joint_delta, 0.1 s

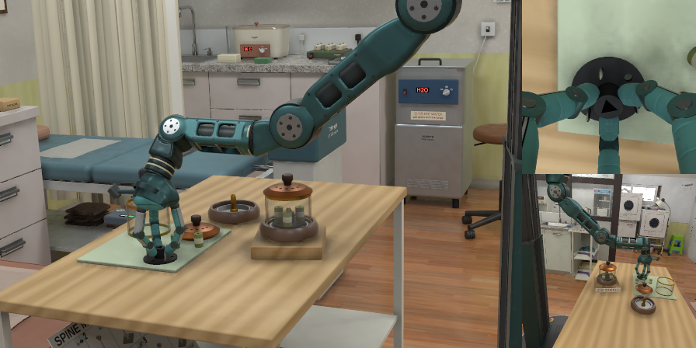R joints 9 43 49 38 -77 109, 630 -23 833, 0 0 -100, -53 -85 0, 19, tips 0 -19 152, 15 9 152, -15 9 152. Torso joints 686. Base. Camera 86 1529 1385, 20 -95 -24, -98 -19 -4

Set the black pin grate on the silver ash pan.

R500500501500499501485t500513494i483491490m517490490 B500500500
